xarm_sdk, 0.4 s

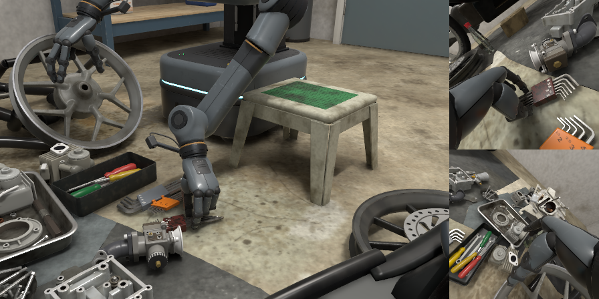R 606 -8 290, 0 0 -100, 100 0 0, 96, tips 17 -13 122, 29 106 124, 6 107 125, -13 40 67. L 594 362 17, 14 -3 -99, -33 -94 -2, 17, tips 16 -23 123, 25 -68 125, 6 -45 64, -13 -42 57. Camera 1140 906 539, -70 -58 -42, -64 77 1
right.set_servo_cartesian([606.2, -7.8, 290.3, -180.0, 0.0, 90.0])
right.set_gripper_position(850)
right.move_thumb(16.8, -13.0, 121.8)
right.move_index(29.1, 105.9, 123.5)
right.move_middle(5.6, 107.0, 124.6)
right.move_ring(-13.1, 40.1, 67.0)
left.set_servo_cartesian([593.7, 361.6, 16.7, -178.9, -8.0, -19.6])
left.set_gripper_position(150)
left.move_thumb(15.7, -22.9, 123.4)
left.move_index(25.4, -68.0, 124.6)
left.move_middle(5.6, -44.8, 63.6)
left.move_ring(-13.5, -42.0, 56.9)

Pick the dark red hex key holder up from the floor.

right.set_servo_cartesian([606.2, -8.0, 290.3, -180.0, 0.0, 89.9])
right.move_thumb(16.8, -12.7, 121.9)
right.move_ring(-12.9, 40.1, 66.9)
left.set_servo_cartesian([564.3, 379.8, 16.7, -179.0, -8.0, -19.6])
left.set_gripper_position(17)
left.move_thumb(16.7, -31.5, 122.1)
left.move_index(25.4, -60.0, 122.6)
left.move_middle(5.6, -45.0, 63.3)
left.move_ring(-13.4, -42.5, 56.2)
